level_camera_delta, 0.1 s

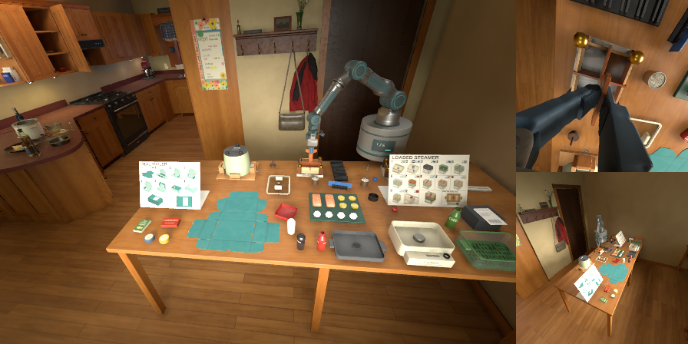R 335 783 1432, -1 100 -2, -20 -2 -98, 5. Base. Camera 1730, -4 55 84, 100 7 0

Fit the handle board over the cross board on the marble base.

R500507500500500501495 B500500500
